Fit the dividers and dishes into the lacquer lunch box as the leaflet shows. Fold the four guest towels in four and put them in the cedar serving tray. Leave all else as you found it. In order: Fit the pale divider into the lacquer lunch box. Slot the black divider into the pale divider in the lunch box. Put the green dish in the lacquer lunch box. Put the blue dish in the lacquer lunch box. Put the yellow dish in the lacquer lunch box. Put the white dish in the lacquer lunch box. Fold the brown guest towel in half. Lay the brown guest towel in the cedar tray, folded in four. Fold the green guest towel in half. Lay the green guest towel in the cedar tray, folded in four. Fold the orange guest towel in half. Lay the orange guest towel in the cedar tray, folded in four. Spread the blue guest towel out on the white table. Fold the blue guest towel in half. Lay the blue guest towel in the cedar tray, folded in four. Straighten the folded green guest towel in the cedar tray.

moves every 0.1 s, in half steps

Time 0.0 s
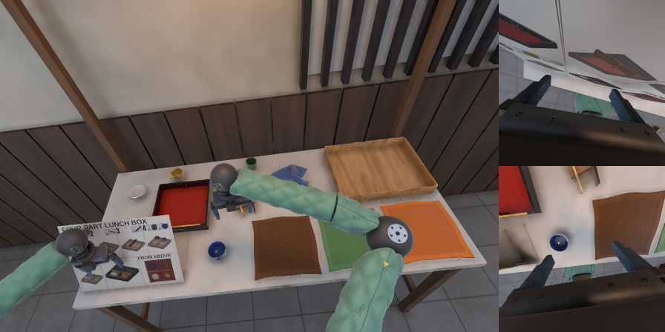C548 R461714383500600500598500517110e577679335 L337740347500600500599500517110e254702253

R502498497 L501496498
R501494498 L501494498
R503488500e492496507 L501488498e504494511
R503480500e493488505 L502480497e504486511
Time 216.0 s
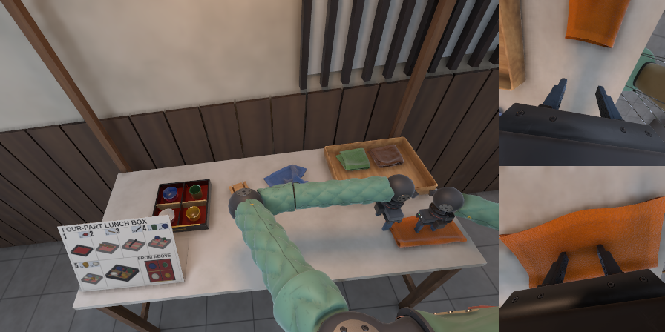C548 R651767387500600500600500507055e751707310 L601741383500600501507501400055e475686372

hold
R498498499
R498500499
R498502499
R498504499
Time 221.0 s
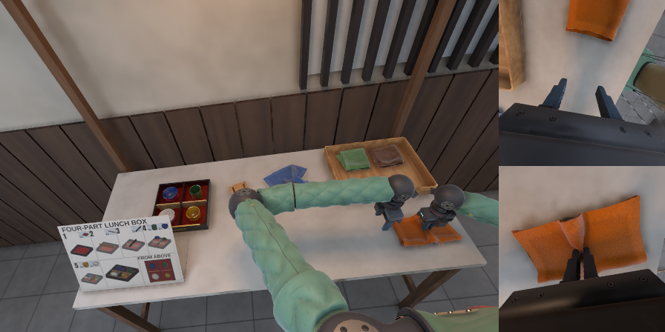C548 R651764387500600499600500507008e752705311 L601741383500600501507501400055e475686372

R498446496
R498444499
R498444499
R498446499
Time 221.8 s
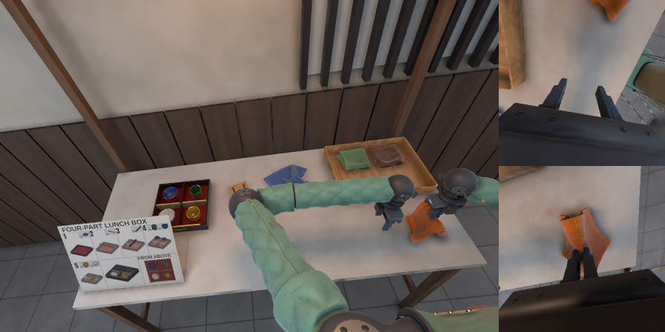C548 R651742388500600501600500507008e753699316 L601741383500600501507501400055e475686372

R493450509
R493450512
R492448514
R493450512e494482533
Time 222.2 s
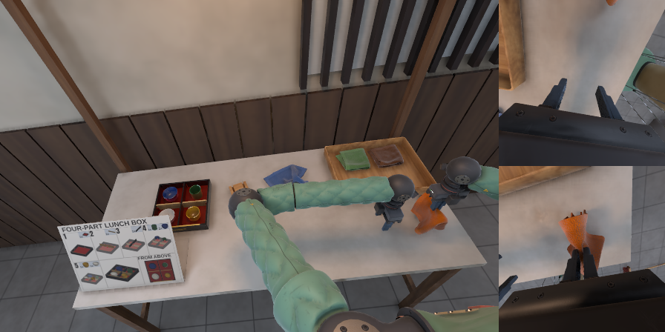C548 R649731391500600500600500507008e752697321 L601741383500600501507501400055e475686372

R494460508e498474532
R495472506e501476524
R496484502
hold
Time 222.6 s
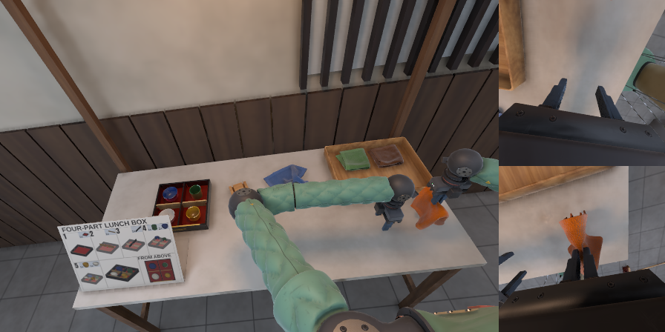C548 R649726393500600500600500507008e753692326 L601741383500600501507501400055e475686372

hold
hold
hold
hold
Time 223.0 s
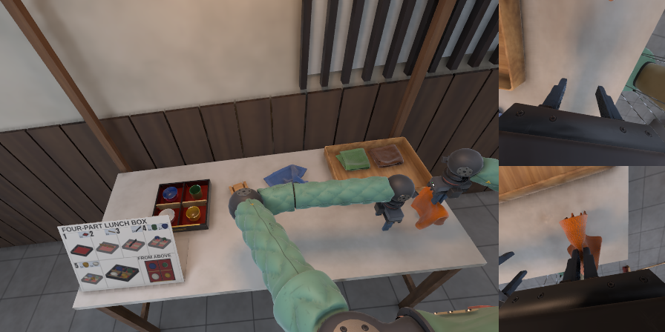C548 R649725393500600500600500507008e753692326 L601741383500600501507501400055e475686372

hold
hold
hold
hold
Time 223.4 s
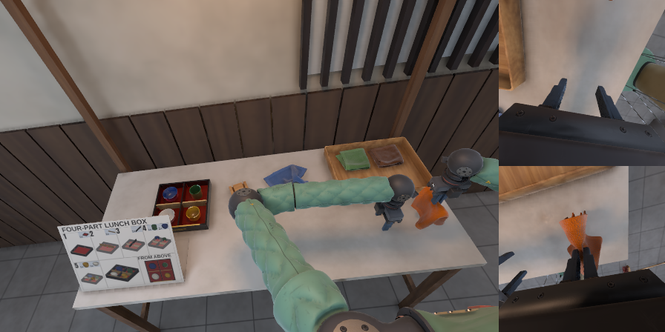C548 R649726393500600500600500507008e753692326 L601741383500600501507501400055e475686372

hold
hold
hold
hold
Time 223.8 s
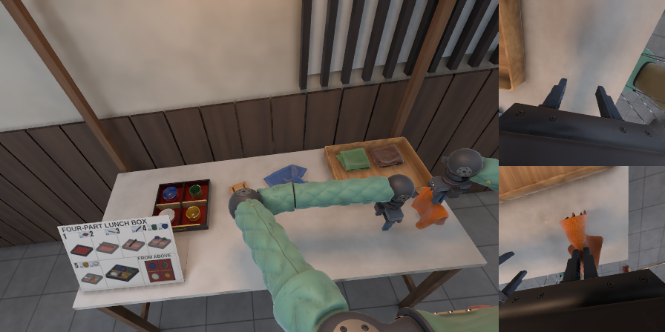C548 R649726393500600500600500507008e753692326 L601741383500600501507501400055e475686372

hold
hold
hold
R491496508 L486494504500494500500
R483494522500500503500 L471490511500486500500
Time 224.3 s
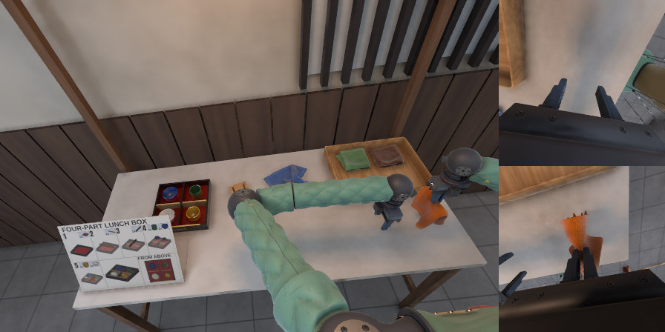C548 R648725394500600500600500507008e752693326 L599740384500600501510501401055e474686371

R473490537 L454488520500480500500
R466488547499498504500 L445486525500474500497
R464488553499498504500e462508549 L438484527500470500500
R465488551501500506500e472486552 L439482526500470500500
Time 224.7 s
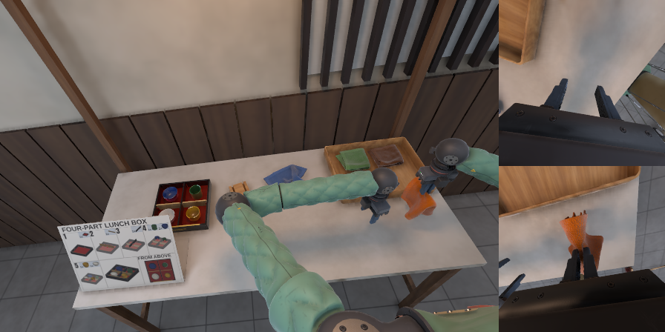C548 R641724405497600499600503507008e746695334 L588738390500600500529500404052e465684367

R468488551e474486549 L441482527500472500500
R468488551501500506500 L441484527500472500500
R468490554501500506500 L439484529500470500500
R468492554501500506500 L440488531500470500497
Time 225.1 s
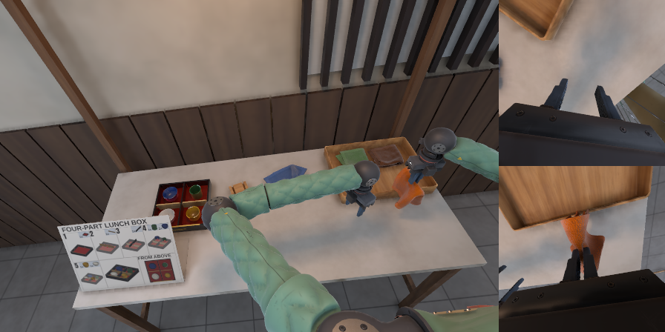C548 R635722416493600499600507507008e739694344 L575735397500600500549500413052e455682362

R472492549501500506500 L441488533500470500500
R474494546501500508500 L441490533500470500496
R479494542501500511500 L443490534500472500500
R480496538500500513500 L444492535500472500500e474488485
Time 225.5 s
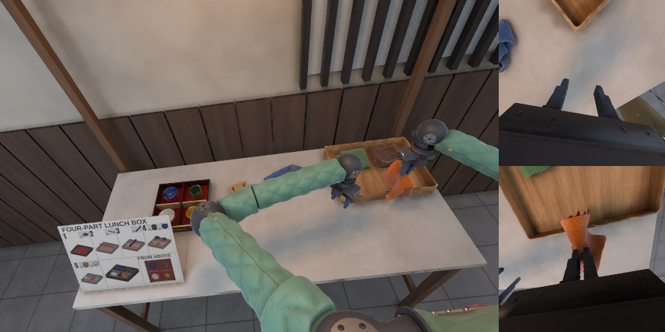C548 R630722427487599499599513507008e734695349 L563734404500600500567500425048e447681357

R480496538500500513500 L443494537500470500500
R481498541500500510500 L442494538502470501500
R479498542500500510500 L442496538502470501500
R481498541500500513500 L445496538500470500497
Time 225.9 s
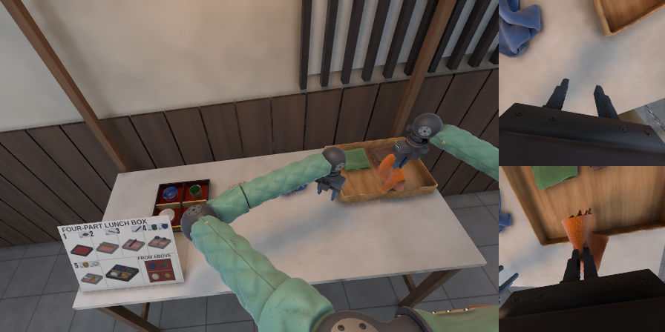C548 R626722436479598498597521507008e729696353 L551733413500600500582500442048e441679353

R482498539500500513500e466518517 L443496539500470500500
R485498539501500511500 L446494536500472500500
R486502537500500510500 L445496538500470500500
R488504534500500513500 L445496538502470501500
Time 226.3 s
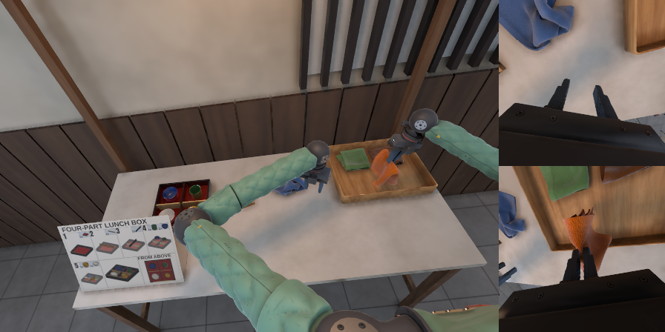C548 R623723444471596498595529507008e724698355 L540733422500600499592500462045e437678349

R492508527501500511500 L446498539502470501500
R497512520501500508500 L449500539500472500500
R499514514499502507500 L451502540501472498500e498500499
R503516510 L451504543503470500500e500496503
